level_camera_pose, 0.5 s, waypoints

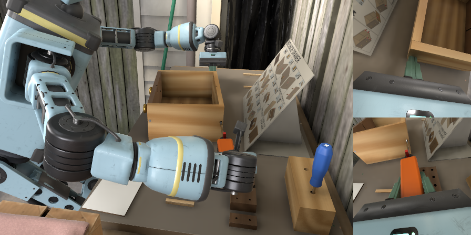R 131 461 656, 6 46 88, 100 -5 -5, 42. L 149 446 1187, -2 80 -61, -100 0 4, 0. Base. Camera 551, 0 46 89, 100 0 0
R533615414506546588600495495042 L537612547498580439400500504000 B500500500

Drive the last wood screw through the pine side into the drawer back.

R533615418505545589600496496032 L537612543497578438400501506000
